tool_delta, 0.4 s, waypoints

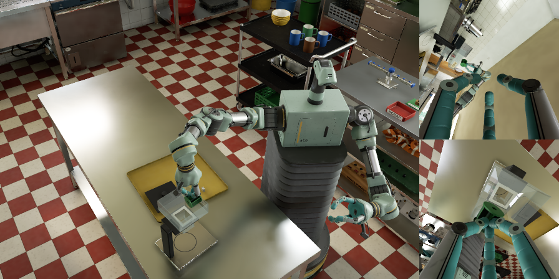R -61 1118 964, 10 99 6, -62 2 79, 0, tips 0 -9 146, 5 5 146, -6 4 146. L 457 1153 896, -93 -20 -30, 35 -32 -88, 34, tips 0 25 147, 22 -13 147, -22 -12 146. Base. Camera 1453, 0 66 75, 100 0 0

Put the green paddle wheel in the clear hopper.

R533532559496514491500t500513493i485490489m514491490 L500500499500500500501t500500500i500500500m500500500 B500500500
